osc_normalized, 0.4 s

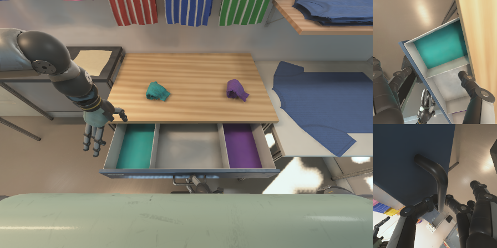R 247 -8 723, 63 53 -58, -67 -1 -74, 0, tips 0 1 140, 23 78 145, 0 10 146, -23 78 145. L 391 277 926, -1 1 -100, 89 -46 -1, 99, tips 0 59 145, 23 -103 129, 0 -57 147, -23 -103 129. Base. Head 0 57. Camera 123 0 1391, 54 0 -84, 0 -100 0

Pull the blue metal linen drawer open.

[-0.029, 0.006, 0.000, 0.000, 0.000, 0.000, 1.00, 0.000, 0.000, 0.000, 0.000, 0.000, 0.000, 0.000, 0.000, 0.000, 0.000, 0.000, 0.000, 0.000, 0.000, 0.000, 0.000, 0.000, 0.000, -0.58, 0.000, 0.000, 0.000, 0.000, 0.000, 0.000, 0.000, 0.000, 0.000, 0.000, 0.000, 0.000, 0.000, 0.000, 0.000, 0.000, 0.000]
